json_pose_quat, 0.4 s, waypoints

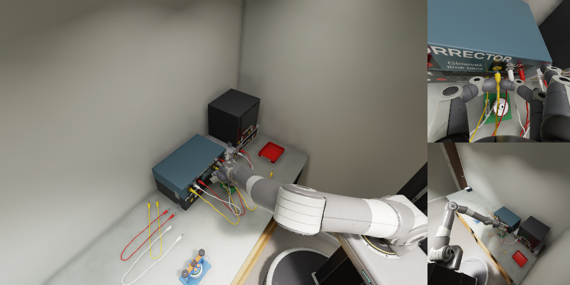R 495 -538 137, 19 -76 -62, -80 -49 35, 4, tips 0 -16 158, 30 94 177, 0 11 161, -30 94 177. Base. Camera 671 211 1017, -15 -73 -67, -98 20 -1
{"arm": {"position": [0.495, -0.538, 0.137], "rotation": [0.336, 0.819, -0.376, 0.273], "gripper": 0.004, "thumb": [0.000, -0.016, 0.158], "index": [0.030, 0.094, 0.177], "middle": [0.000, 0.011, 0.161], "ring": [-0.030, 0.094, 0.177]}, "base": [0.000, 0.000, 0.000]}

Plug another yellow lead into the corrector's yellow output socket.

{"arm": {"position": [0.503, -0.547, 0.137], "rotation": [0.337, 0.818, -0.376, 0.274], "gripper": 0.000, "thumb": [0.000, 0.005, 0.143], "middle": [0.000, -0.022, 0.133]}}
